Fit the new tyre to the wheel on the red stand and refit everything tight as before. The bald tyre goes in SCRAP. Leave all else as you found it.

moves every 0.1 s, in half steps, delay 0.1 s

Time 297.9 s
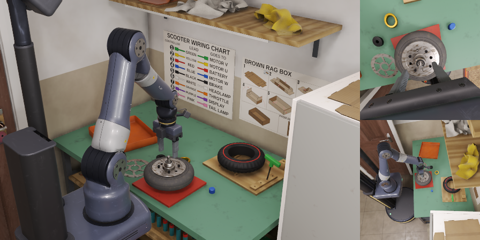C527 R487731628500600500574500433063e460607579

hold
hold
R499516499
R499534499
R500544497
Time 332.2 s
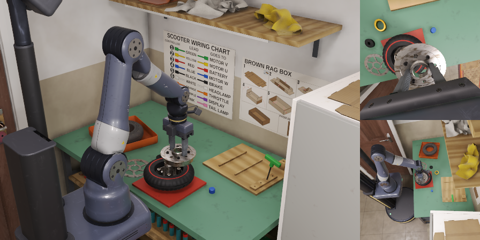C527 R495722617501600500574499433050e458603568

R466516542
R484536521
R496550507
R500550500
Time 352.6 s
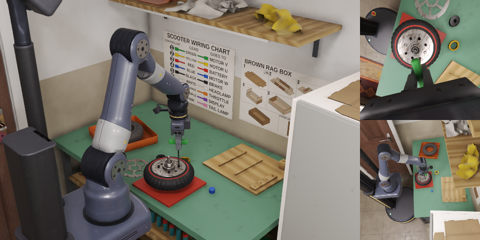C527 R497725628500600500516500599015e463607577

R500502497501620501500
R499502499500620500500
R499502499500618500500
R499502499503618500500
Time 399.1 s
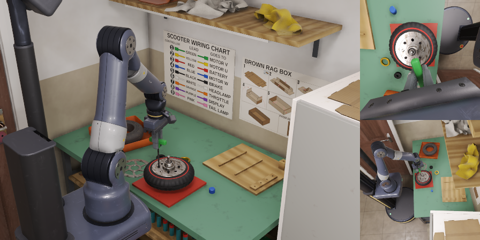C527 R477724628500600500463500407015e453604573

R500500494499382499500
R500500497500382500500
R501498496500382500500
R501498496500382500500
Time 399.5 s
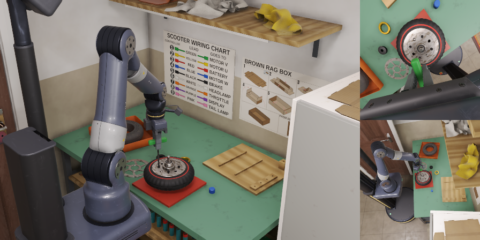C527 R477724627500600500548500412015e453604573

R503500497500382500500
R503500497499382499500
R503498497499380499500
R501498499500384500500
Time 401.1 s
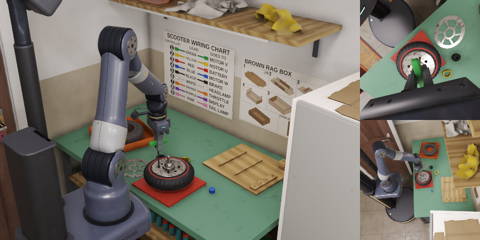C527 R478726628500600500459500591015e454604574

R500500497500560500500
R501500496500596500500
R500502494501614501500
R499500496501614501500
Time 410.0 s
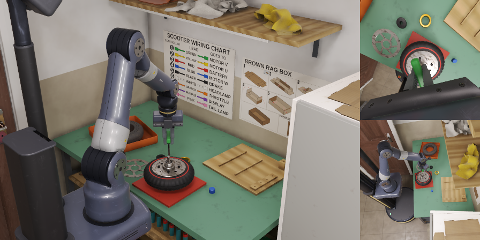C527 R487725636500600500600500493015e459608581

R497500500501620501500
R499500499501618501500
R499500499501618501500
R499500501500618500500
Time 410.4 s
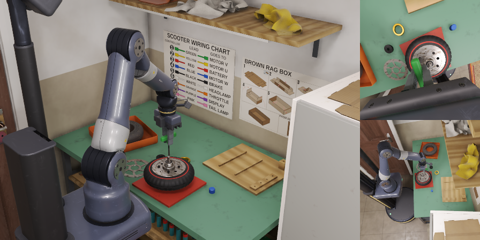C527 R487725637500600500557500418015e459608581

R499500501500618500500
R500500500501618501500
R501500501501620501500
R501500501501618501500
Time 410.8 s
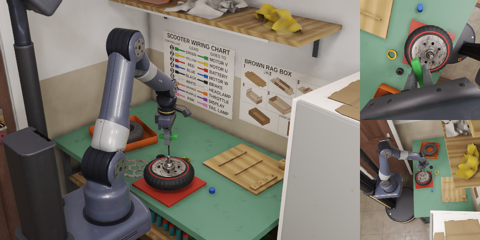C527 R486725637500600500472500404015e459608581

R503500500500618500500
R503500500501620501500
R503500500501618501500
R501500499500618500500
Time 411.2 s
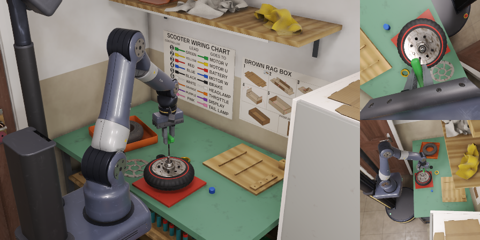C527 R487725638500600500408500462015e459608582

R501500499500610500500
R501500499500568500500
R501500499501526501500
hold
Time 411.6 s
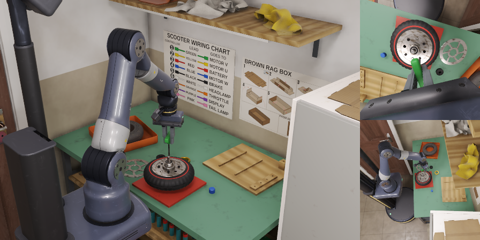C527 R487725638500600500403500524015e460608582

hold
R499494499500494500500
R499488499500480500500
R499488499500442500500
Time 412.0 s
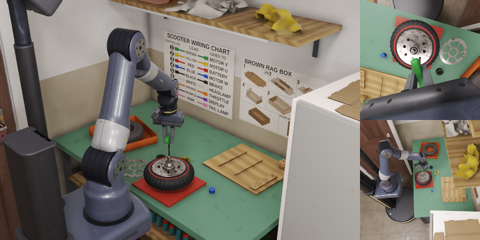C527 R487724638500600500402500522015e460608582

R499494499500404500500
R499498499500388500500
R497498497501382499500
R497498497501382499500
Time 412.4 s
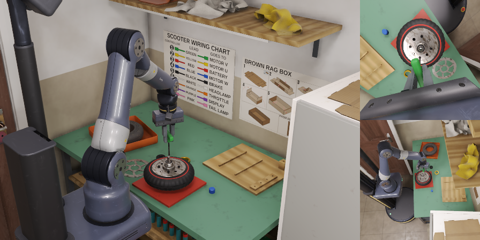C527 R487723638500600500412500453015e459608581

R499498496500384500500
R499500496500384500500
R499500496500382500500
R500498494499382499500
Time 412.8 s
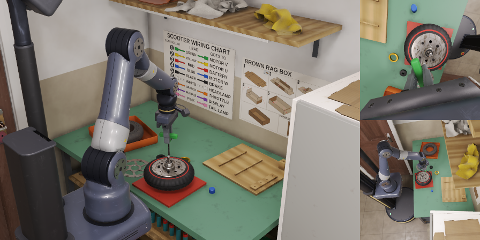C527 R486723637500600501480500402015e459607580

R500498494499384499500
R500500494500382500500
R501500496500384500500
R503498497500384500500
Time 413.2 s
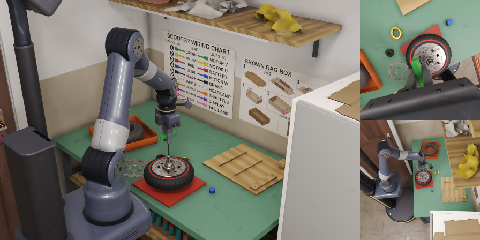C527 R486723637500600500563500422015e459607580

R503498497500382500500
R503500497500384500500
R503500497500382497500
R503498497500382497500
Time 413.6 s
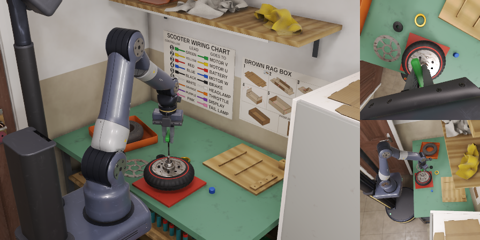C527 R487724637500600500600500499015e459607580

R503498497500384500500
R503498500500384500500
R503498500500382500500
R501498501500380500500
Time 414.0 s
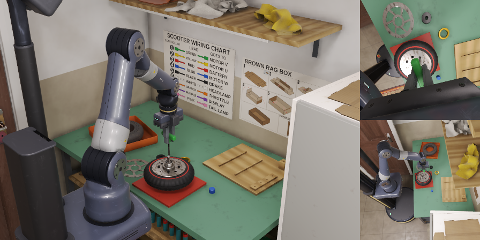C527 R488723637500600500565500576015e459607580

R501500501501382499500
R501500501501382499500
R500502500499390499500
R500506500500430500500
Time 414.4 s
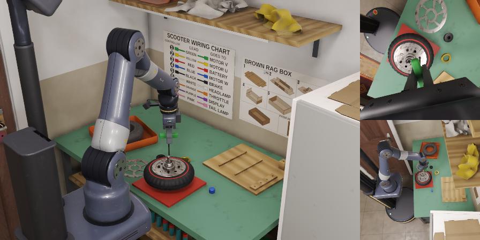C527 R488724637500600500482500598015e459607580

R500510500
R501506499500504500500
R500502497500522500500
R500500497500560500500
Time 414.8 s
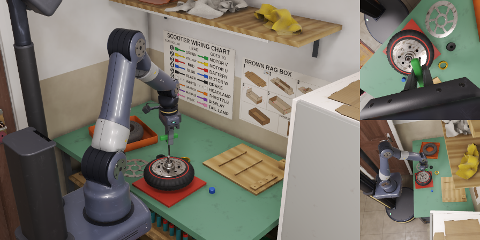C527 R488725637500600500467500594015e460608582

R500500494500596500500
R500500494501614501500
R500500494501618501500
R499500496500616500500
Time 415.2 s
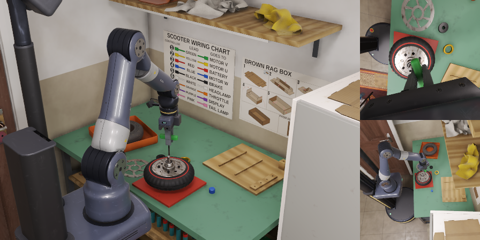C527 R488725637500600501536500593015e460608581

R497500497500616500500
R497500497500616500500
R497500497500618503500
R497500497500618503500
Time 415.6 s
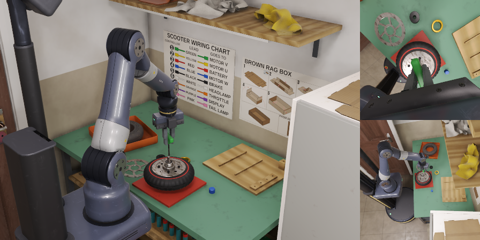C527 R487725636500600500595500531015e459608581

R497500497501616501500
R497500500500618500500
R497500500499618501500
R499500501500616503500
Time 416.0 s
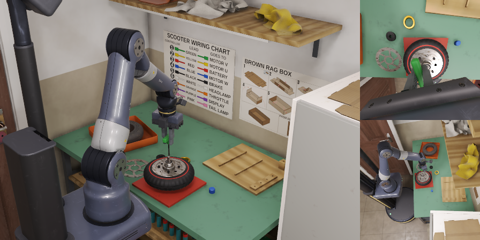C527 R487725637500600500584500446015e459608581

R497500500501616501500
R499500501501618501500
R500500500501618501500
R500500500501616501500
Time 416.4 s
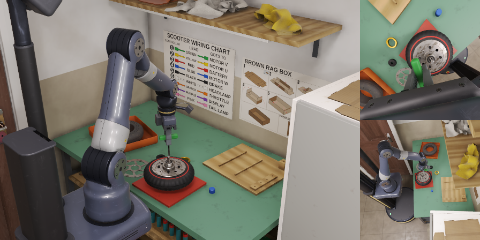C527 R486725637500600500513500401015e459608581

R501500501501618501500
R501500501500616500500
R501500501500618500500
R503500500501618501500
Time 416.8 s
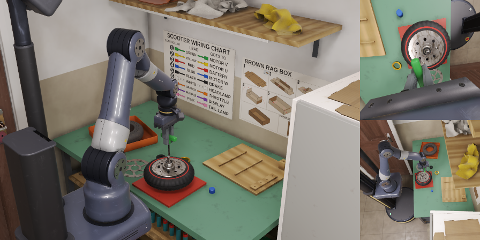C527 R487725638500600500432500427015e459608582

R503500500501616501500
R503500500500616500500
R501500499500608500500
R501500499503570500500
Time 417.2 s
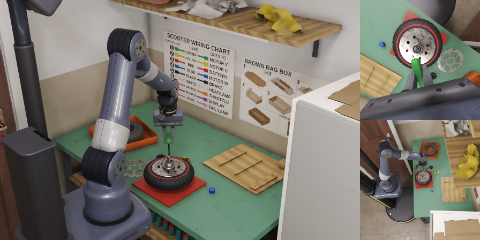C527 R487725638500600500400500505015e460608582

hold
hold
R501500499500500500500
hold
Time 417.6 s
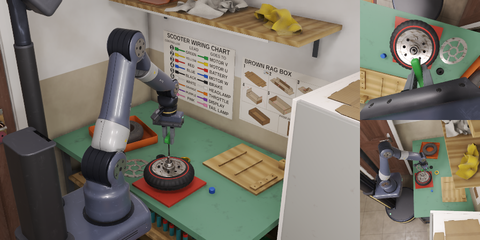C527 R487725638500600500403500525015e460608582

hold
R500494497500494500500
R499488499500480500500
R499488499500442500500
R499494499501404499500
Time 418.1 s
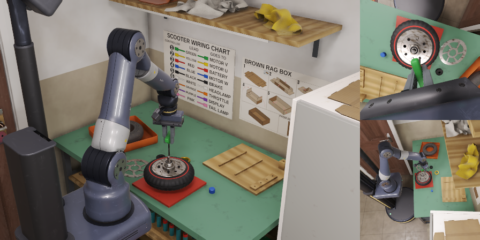C527 R487724638500600500402500519015e459608581

R499498499501388499500
R497498497500386500500
R497498497499384499500
R497498497500382500500
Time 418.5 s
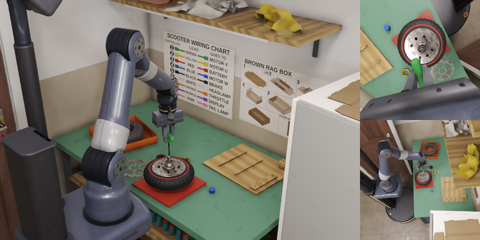C527 R487724638500600500417500444015e459607581

R499498496500382500500
R500500494500382500500
R500500494500384500500
R500500494500384500500
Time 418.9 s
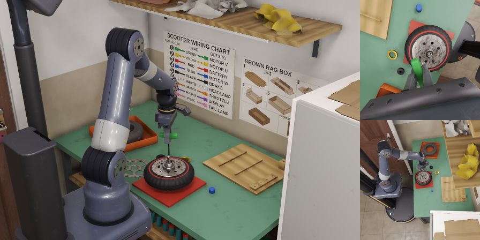C527 R486724637500600500491500400015e459607580

R501498496499382499500
R501498496500382497500
R501498496500384500500
R501500496500382500500
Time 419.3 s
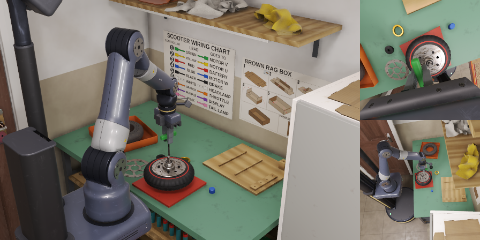C527 R487724637500600500571500429015e459607580

R503500497500380500500
R503498497500384500500
R504498499499384499500
R504500499500382497500
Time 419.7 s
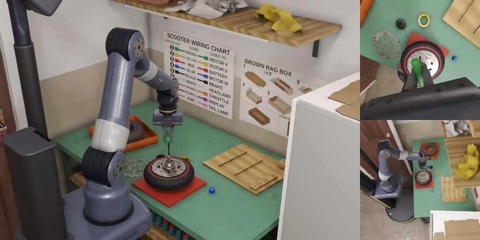C527 R487724636499600500600501510015e459607580

R503500500501384499500
R503498500500384500500
R501498501500382500500
R500498500500384500500
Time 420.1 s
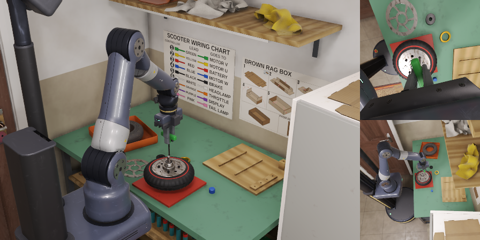C527 R488724637500600500555500583015e459607580

R500500500500382500500
R501502501501390499500
R500506500501432499500
R499508499
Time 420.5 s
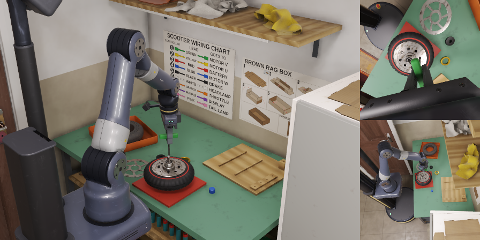C527 R488724637500600500472500596015e460608581

R500506497500504500500
R501502499500522500500
R500500497500560500500
R501500496500596500500
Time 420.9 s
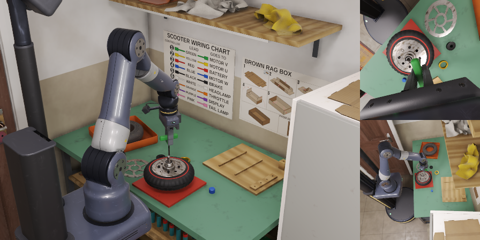C527 R488725637500600500470500595015e460608581

R500500494501612501500
R499500496501616501500
R499500496500616500500
R497500497499614501500
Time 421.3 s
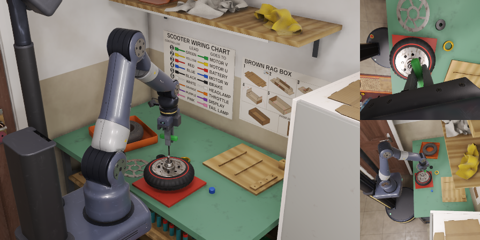C527 R488725637500600501547499588015e460608581

R497500497500616503500
R497500497501616501500
R497500497500616500500
R499500499501618501500
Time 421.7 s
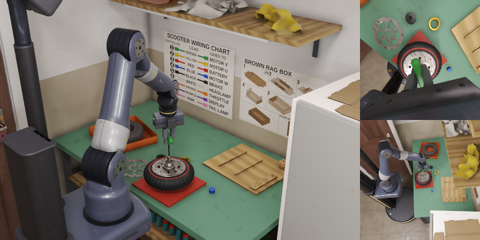C527 R487725636500600500598500521015e459608581

R499500499500618503500
R497500500501620501500
R497500500500618500500
R499500501501616501500
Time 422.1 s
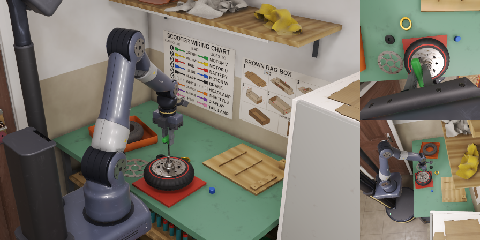C527 R487725637500600500578500438015e459608581

R499500501501618501500
R499500501501618501500
R501500501501616501500
R501500501501618501500
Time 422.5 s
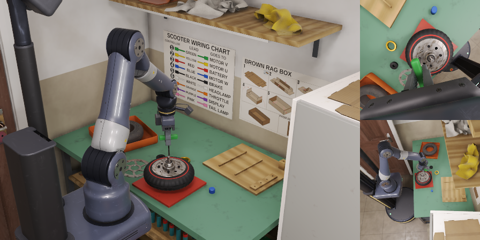C527 R486725637500600500502500400015e459608581

R501500501501616501500
R501500501500614500500
R503500500501616501500
R503500500501616501500
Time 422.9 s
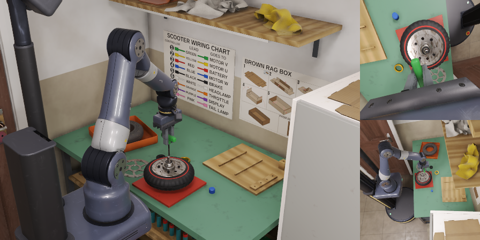C527 R487725638500600500424500435015e459608582

R503500497500616500500
R501500499500610500500
R501500499501570499500
R501500499500524500500
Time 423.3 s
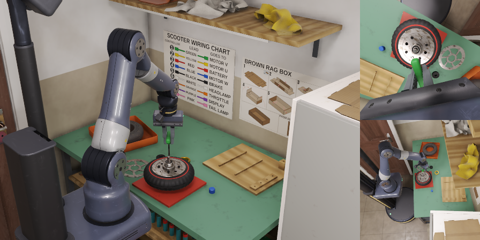C527 R487725638500600500401500514015e460608582

hold
hold
R500494497501494499500
R500488497501482499500
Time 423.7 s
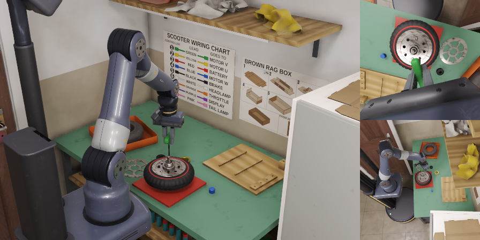C527 R487725638500600500403500525015e460608582

R499486499500444500500
R499492499500404500500
R499498499500386500500
R497500497500382500500
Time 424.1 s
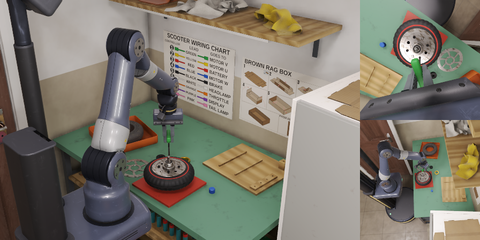C527 R487724638500600500401500485015e459608581

R497500497500384500500
R497498497500384500500
R499498496500382500500
R499498496500382500500
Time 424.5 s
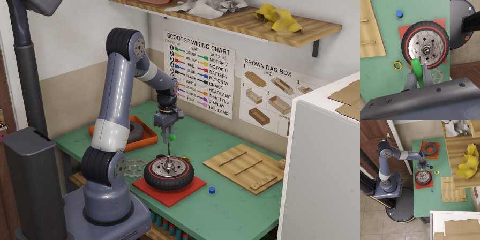C527 R487724638500600500449500414015e459608581

R500500494500384500500
R500500494500384500500
R501498496501380499500
R501498496501382499500
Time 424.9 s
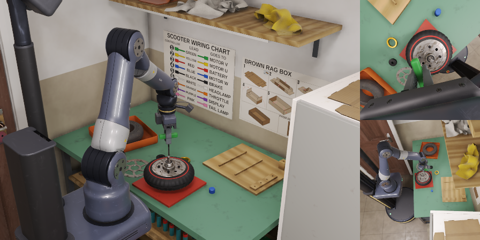C527 R486724637500600500544500410015e459607580

R501500496499384499500
R501500496499382499500
R503498497500382500500
R503498497500384500500
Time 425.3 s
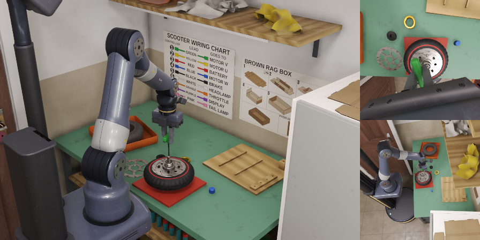C527 R487724637500600500595500467015e459607580

R504500499500382500500
R504500499500382497500
R503498500500382497500
R501498499500382500500
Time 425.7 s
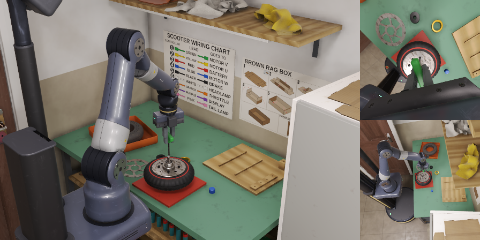C527 R487724637500600500586500552015e459607580

R503498500500382500500
R501498501500382500500
R500500503500382500500
R500502500500390500500
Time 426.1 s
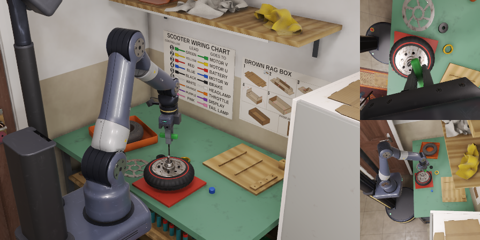C527 R488724637500600500514500599015e459607581

R500506500501430499500
R500510500
R500506497500504500500
R500502497500522500500
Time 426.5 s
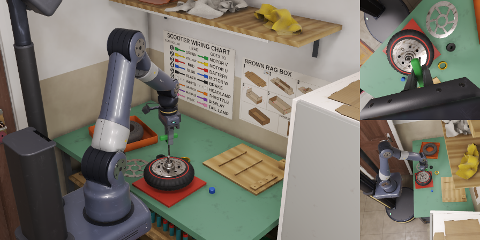C527 R488725637500600500463500593015e460608582

R500500497500560500500
R501500496501598501500
R500500494501614501500
R499500496500616500500
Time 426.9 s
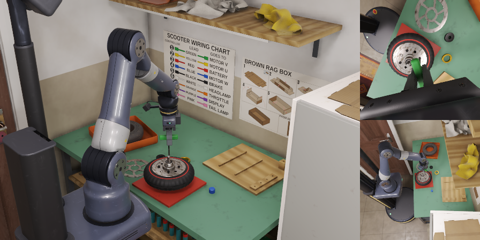C527 R488725637500600500504500600015e460608581

R499500496500616500500
R499500496501616501500
R497500497501616501500
R497500497499618501500
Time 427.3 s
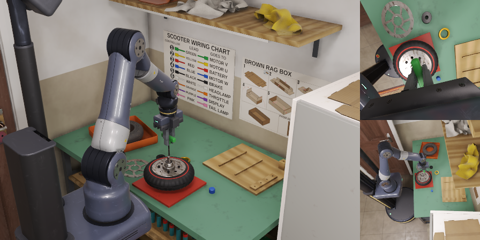C527 R487725636500600501579499561015e460608581

R497500497500618503500
R499500499501618501500
R497500500501618501500
R497500500499618501500
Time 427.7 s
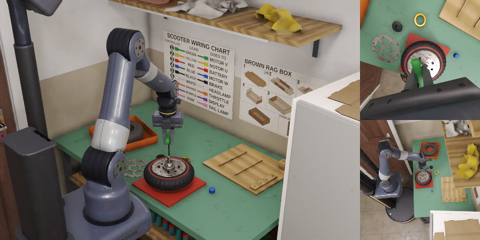C527 R487725636500600501597500478015e459608581

R497500500501616501500
R499500501501616501500
R499500501501618501500
R499500501501616501500
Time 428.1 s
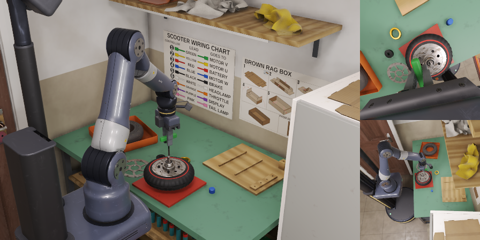C527 R486726637500600500544500410015e459608581

R500500500501616501500
R501500501501618501500
R501500501501616501500
R501500501501616501500
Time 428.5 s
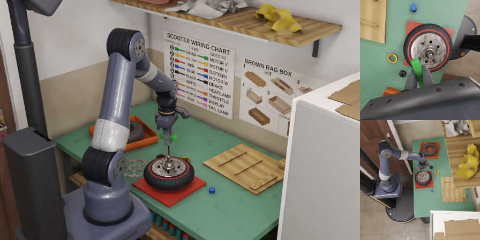C527 R486726637500600500459500409015e459608582

R503500500501618501500
R503500500500618500500
R503500500500618500500
R503500497500610500500
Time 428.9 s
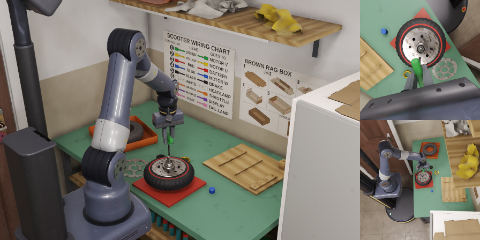C527 R487726638500600500404500473015e460608582

R503500497503568500500
hold
R500500500500502500500
hold
